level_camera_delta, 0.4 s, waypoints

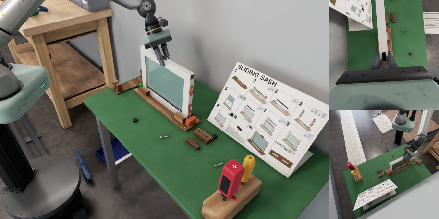R 1 506 930, 32 87 -38, -77 1 -64, 21. Base. Camera 742, 0 63 77, 100 0 0

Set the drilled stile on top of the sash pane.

R500501500500500500516 B500500500
